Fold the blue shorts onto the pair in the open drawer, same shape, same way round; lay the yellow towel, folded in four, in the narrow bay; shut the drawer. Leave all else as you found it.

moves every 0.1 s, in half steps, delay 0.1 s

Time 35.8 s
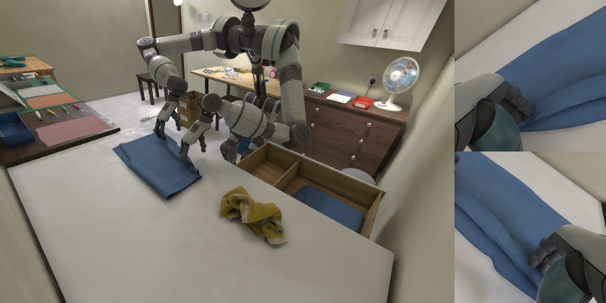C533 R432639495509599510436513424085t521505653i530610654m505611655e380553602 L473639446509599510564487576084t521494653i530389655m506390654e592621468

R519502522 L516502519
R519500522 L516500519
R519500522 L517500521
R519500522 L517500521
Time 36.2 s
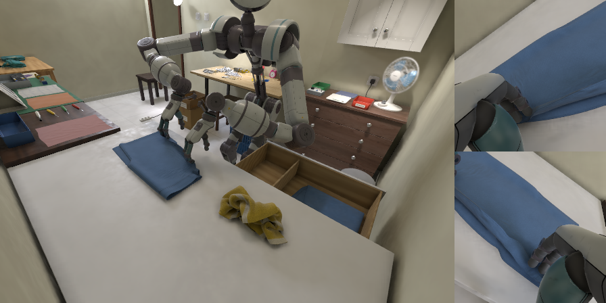C533 R436639500509599510436513424085t521505653i530611654m506611655e379554605 L476639450509599510564486576084t521494653i530389655m506390654e596621468

R520502524m500499499 L517500521
R517502523 L515500519
R511502514 L508500510
L503500503
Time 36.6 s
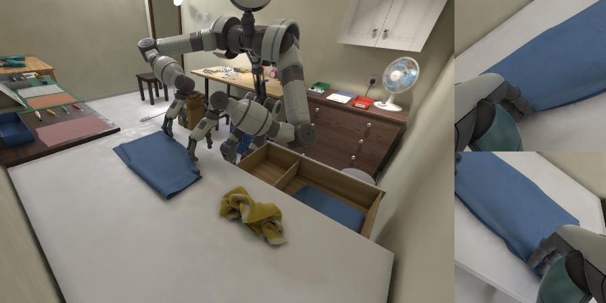C533 R440639505509599510436513424085t521505653i530611654m506610654e380555607 L479639454509599510564486576084t521494653i530389655m506390654e599621470

hold
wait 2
Rm501501501 L500500500
hold
R500498500
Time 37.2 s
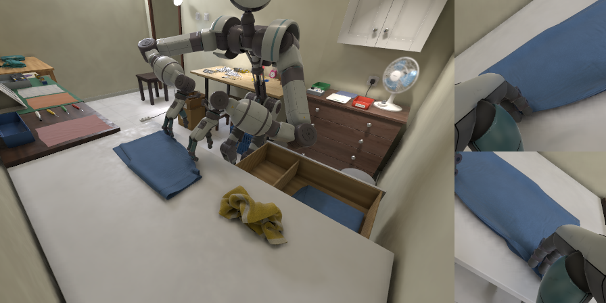C533 R440639505509599511436514424085t521505653i530611654m506611654e380555607 L480639454509599511564486576084t521494653i530389655m506390654e600621470

R498486502 L501486496
R497472503 L501470494
R495464503m499500500e493472508 L500460492
R495462503 L500462490
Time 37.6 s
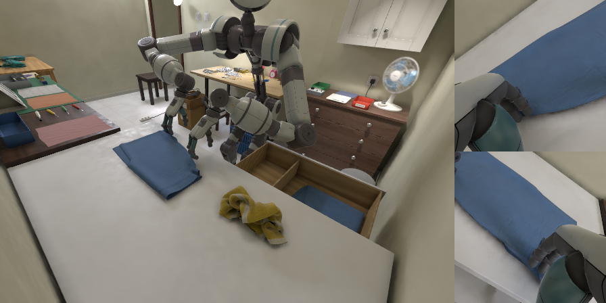C533 R439635505509599510436514424085t521505653i530611654m507611655e379554607 L480635453509599511564486576084t521494653i530389655m506390654e599621469

R478466503 L492470475
R460476503 L485480458
R445478502 L481486449
R445480502 L478486447
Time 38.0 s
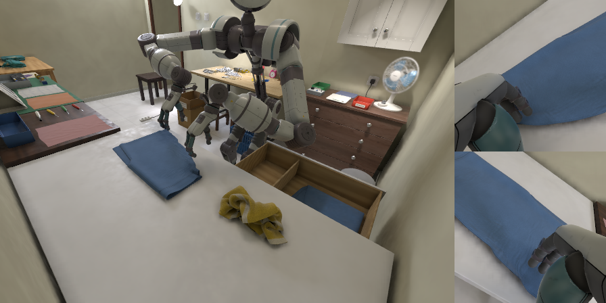C533 R434629506509599510436514424085t521505653i530611654m506611655e378548611 L478629447509599511564486576084t521494653i530389655m506390654e595618465

R447478501 L480484447
R449480501 L480484447
R447480501 L480484447
R447480501 L480488447e481480478
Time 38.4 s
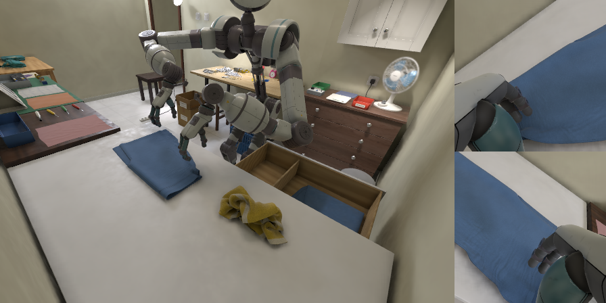C533 R423625506509599511436514424085t521505653i530611654m506611655e378544619 L473626436509599511563486576084t521494653i530389655m506390654e590615461

R444488508 L497502449
R446500516 L518518451
R447506522 L530530452
R451504521e503488542 L533528454
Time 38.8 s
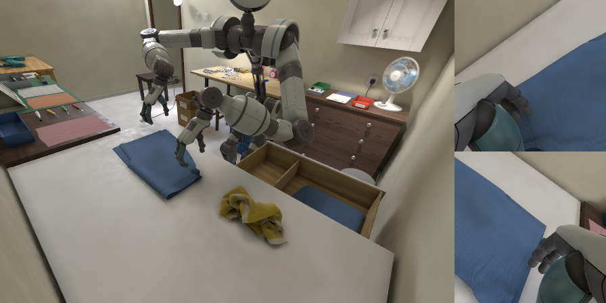C533 R411623509509599511436514424085t521505653i530611654m506611655e378542627 L474628425509599511564486576084t521494653i530389655m506390654e590612458

R468504513 L522518469
R487502505
hold
L500502500
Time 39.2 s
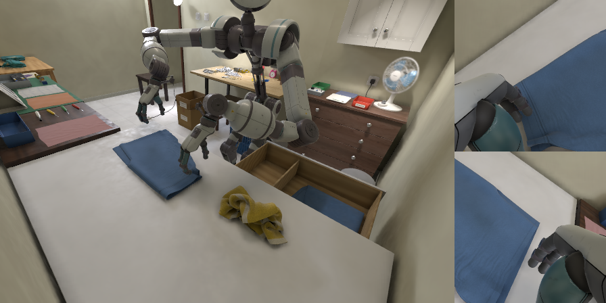C533 R406623511509599511436514424085t521505653i530611654m506611655e379541632 L477631420509599511564486576084t521494653i530389655m506390654e595612459

hold
L503512503
L503524505
L506532507
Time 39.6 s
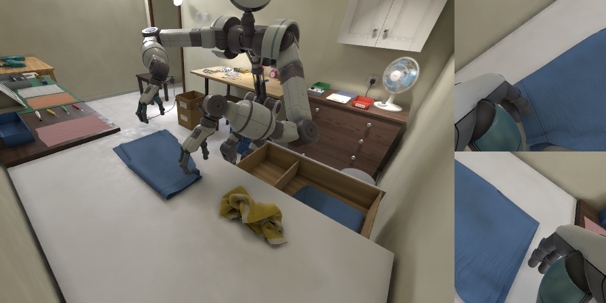C533 R406623511509599511436514424085t521505653i530611654m506611655e379541632 L478633420509599511564486576084t521494653i530389655m506390654e595612459

L506530507
L511522514
L517510521
L519500522
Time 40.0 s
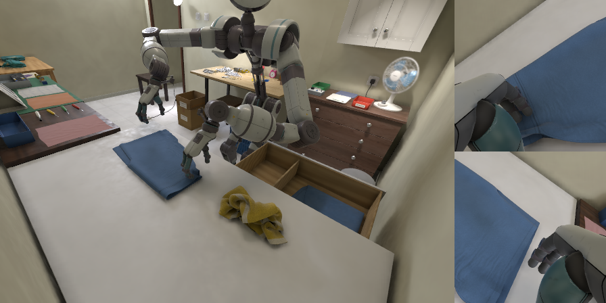C533 R406624511509599511436514424085t521505653i530611654m506611655e379541632 L479638423509599511564486576084t521494653i530389655m506390654e598614462

L521500522
L520500524
L519500522
L519502522
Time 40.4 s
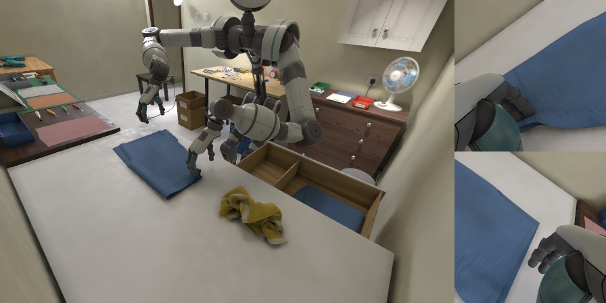C533 R406623511509599511436514424085t521505653i530611654m506611655e379541632 L484638428508599510564487576084t521494653i530389655m506390654e603615463

L521502522
L522500524
L522500524
L519500522
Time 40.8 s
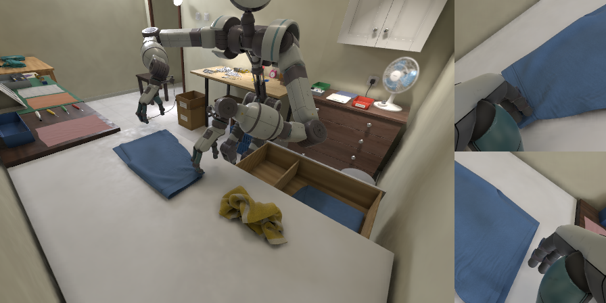C533 R406623511509599511436514424085t521505653i530611654m506611655e379541632 L488638432509599510564487576085t521494653i530389655m506389654e608615465

L519498520
L519478514
L520452506
L518438500e509474477
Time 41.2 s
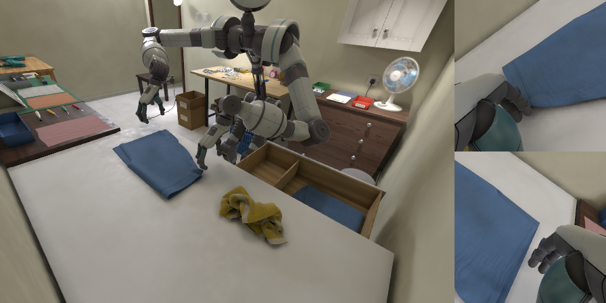C533 R406623511509599511436514424085t521505653i530611654m506611655e379541632 L492635436509599510564487576085t521494653i530389655m506389654e612615467

L518438498
L512460499
L504486501
L500498500
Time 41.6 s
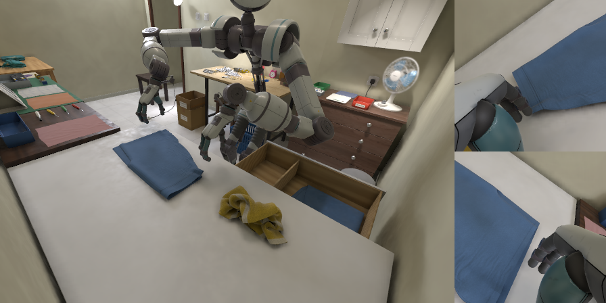C533 R406623511509599511436514424085t521505653i530611654m506611655e379541632 L495625436509599510564486576085t521494653i530389655m506389654e613610463

hold
hold
hold
B504500500
B516500500
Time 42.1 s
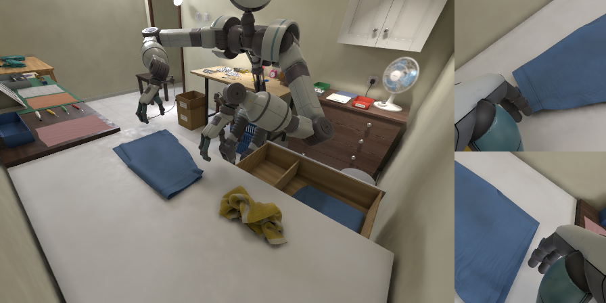C533 R406623511509599511436514424085t521505653i530611654m506611655e379541632 L495625436509599511564486576085t521494653i530389655m506389654e613610463

B531500500
B544500500
R492510492502500498500 B547500500
B540500500
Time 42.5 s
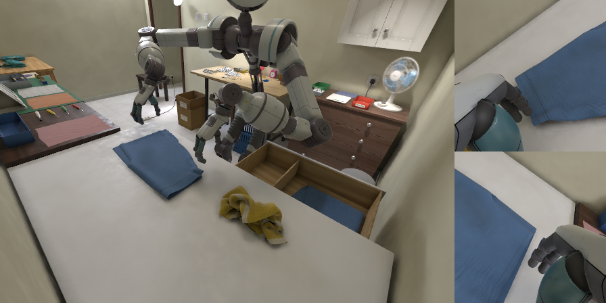C533 R399623503508599510436513424085t521505653i530611654m506611655e372541624 L489624428508599510564487576085t521494653i530389655m506389654e606610454

B524500500
R508490508
hold
hold
